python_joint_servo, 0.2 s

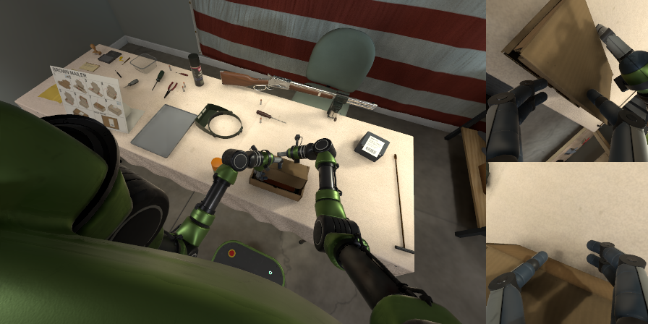R joints -13 26 59 53 -79 59, 651 29 806, 34 30 -89, 46 -88 -12, 59, tips 0 -38 145, 12 38 147, -12 38 147. L joints -6 -11 118 43 -58 139, 486 67 896, 24 -34 -91, 68 -61 41, 60, tips 0 39 146, 12 -37 146, -12 -37 146. Torso joints 638. Base. Head 24 60. Camera 94 27 1627, 45 20 -87, 41 -91 0
right.servo_j([-0.224, 0.461, 1.032, 0.928, -1.377, 1.033])
right.gripper.move(0.059)
right.move_thumb(0.000, -0.038, 0.145)
right.move_index(0.012, 0.038, 0.147)
right.move_middle(-0.012, 0.038, 0.147)
left.servo_j([-0.113, -0.193, 2.064, 0.758, -1.006, 2.420])
left.gripper.move(0.060)
left.move_thumb(0.000, 0.039, 0.146)
left.move_index(0.012, -0.037, 0.146)
left.move_middle(-0.012, -0.037, 0.146)
torso.move(0.638)
base.move(0.000, 0.000, 0.000)
head.move(0.420, 1.048)

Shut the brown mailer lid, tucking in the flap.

right.servo_j([-0.225, 0.461, 1.030, 0.926, -1.376, 1.031])
right.gripper.move(0.061)
right.move_thumb(0.000, -0.041, 0.146)
right.move_middle(-0.012, 0.037, 0.147)
left.servo_j([-0.110, -0.283, 2.043, 0.925, -0.850, 2.090])
left.gripper.move(0.059)
left.move_thumb(0.000, 0.039, 0.145)
left.move_index(0.012, -0.036, 0.147)
head.move(0.417, 1.048)
